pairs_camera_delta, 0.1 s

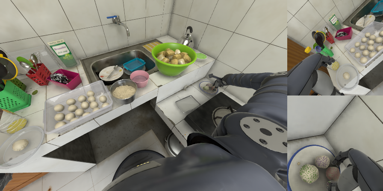R 609 -68 823, 8 59 80, 54 -70 46, 49, tips 14 15 124, 23 77 125, 7 80 125, -10 39 65, -21 38 59. L -431 108 186, 0 62 79, 41 72 -56, 96, tips 15 12 123, 21 -106 124, 4 -106 125, -13 -107 122, -28 -104 102. Head -24 52. Camera 636, 0 -62 -79

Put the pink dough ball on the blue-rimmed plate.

R: position x=+0 y=-3 z=-4 grip=-1 thumb thumb_x=+1 thumb_y=+0 thumb_z=+0 index index_x=+0 index_y=+1 index_z=+0 middle middle_x=-1 middle_y=-1 middle_z=+0 ring ring_x=+0 ring_y=+0 ring_z=+0 little little_x=+0 little_y=+0 little_z=+0 | head pan=+0.1 tilt=+0.0
